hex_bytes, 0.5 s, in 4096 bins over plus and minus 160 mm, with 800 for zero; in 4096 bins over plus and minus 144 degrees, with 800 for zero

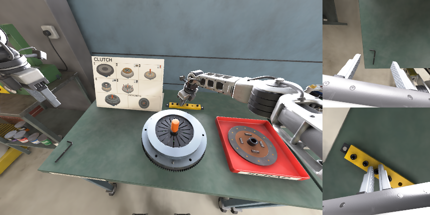R 133 464 502, -15 97 19, 78 0 62, 12. L -419 262 298, 0 100 -1, 94 -1 -34, 72. Base. Head 0 45. Camera 494, 0 71 71, 100 0 0

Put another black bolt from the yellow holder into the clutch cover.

89666F48A80C7FF7D5FFB80080080080080080058B800800800800800
